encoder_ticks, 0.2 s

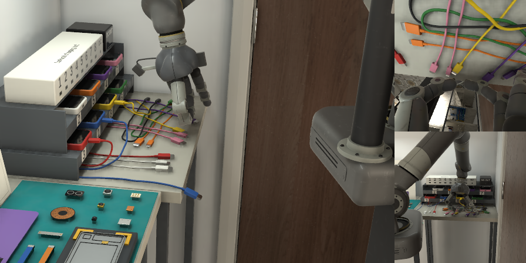R joints -21 42 41 99 -48 78 67, 364 385 877, -18 -20 -96, 95 -30 -12, 14, tips 0 -20 158, 30 123 159, 0 18 160, -30 125 157. Torso joints 708. Base. Camera -944 607 1415, 90 -17 -39, -17 -99 4
1808,2529,2513,3173,1502,2933,2807,14,0,-20,158,30,123,159,0,18,160,-30,125,157,708,0,0,2048

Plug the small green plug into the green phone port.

1814,2518,2517,3198,1511,2918,2818,15,0,-20,158,30,127,155,0,18,160,-30,125,157,708,0,0,2048
